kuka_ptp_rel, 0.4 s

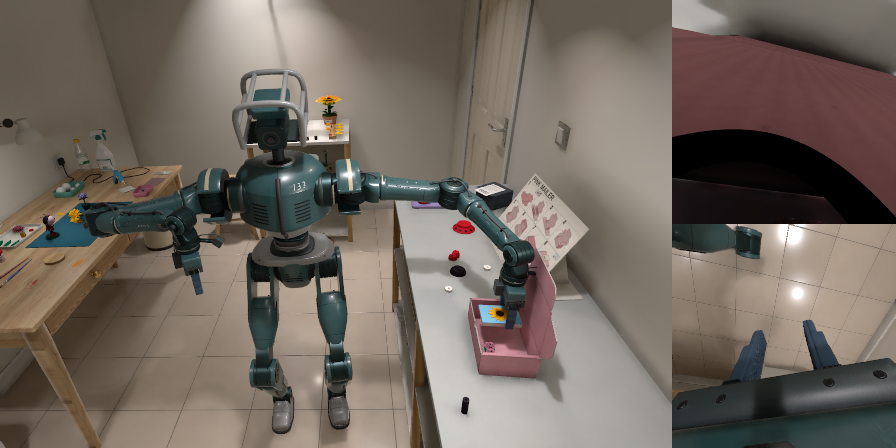R joints 91 69 -78 137 100 -99 -41, 307 -242 203, 0 0 -100, 94 34 0, 45. L joints 72 82 -81 67 92 -81 64, 390 628 84, -1 -1 -100, 98 -19 0, 76. Torso joints 381. Base. Camera 1309 143 935, -87 2 -49, 5 100 -5

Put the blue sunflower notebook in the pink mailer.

L: PTP_REL {A1 -6.87, A2 -3.31, A3 -2.07, A4 -4.21, A5 2.68, A6 8.62, A7 -1.57}
L: GRIP(72.9)
